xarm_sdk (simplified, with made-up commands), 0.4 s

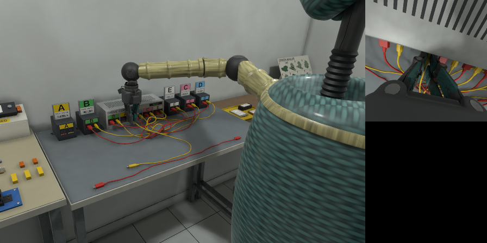R 808 -427 53, 0 0 -100, -49 -87 0, 11. Base. Camera 113 577 598, 36 -84 -41, -91 -42 6
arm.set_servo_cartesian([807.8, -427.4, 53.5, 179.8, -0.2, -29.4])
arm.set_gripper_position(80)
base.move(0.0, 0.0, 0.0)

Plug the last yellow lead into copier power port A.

arm.set_servo_cartesian([815.8, -431.7, 54.1, 179.8, -0.2, -29.4])
arm.set_gripper_position(0)
base.move(-0.1, 0.0, 0.0)
